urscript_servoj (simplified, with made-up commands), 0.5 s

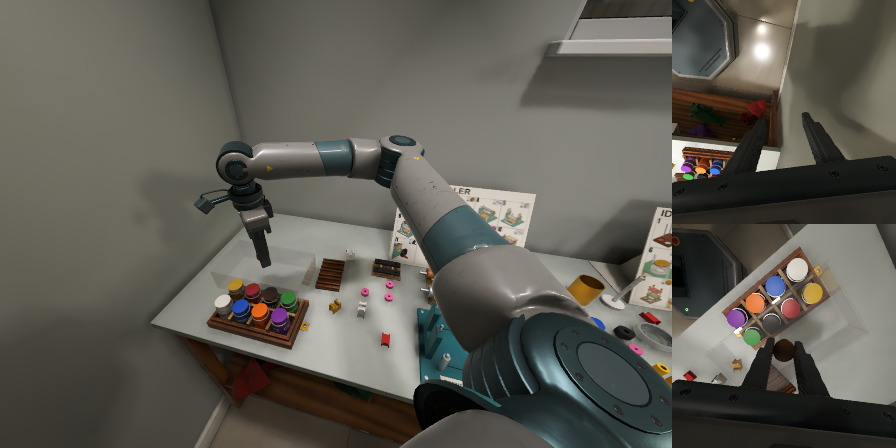R joints 96 34 -89 105 -84 94 -14, 585 -146 187, 0 -1 -100, 100 -9 0, 31. L joints 72 82 -44 131 102 -99 20, 436 407 269, 23 -13 -97, 50 87 0, 58. Torso joints 668. Base. Head -36 36. Camera 126 -50 609, 65 -48 -59, -59 -81 0
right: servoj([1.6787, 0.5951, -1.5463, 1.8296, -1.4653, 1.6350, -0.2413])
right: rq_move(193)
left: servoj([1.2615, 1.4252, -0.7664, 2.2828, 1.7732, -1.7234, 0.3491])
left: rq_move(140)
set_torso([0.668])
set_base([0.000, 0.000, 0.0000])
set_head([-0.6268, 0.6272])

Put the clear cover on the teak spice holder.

right: servoj([1.6792, 0.5004, -1.5346, 1.8759, -1.4522, 1.6279, -0.1016])
right: rq_move(213)
left: servoj([1.2621, 1.4245, -0.7662, 2.2842, 1.7734, -1.7237, 0.3510])
set_base([0.000, 0.000, 0.0002])
set_head([-0.6245, 0.6274])
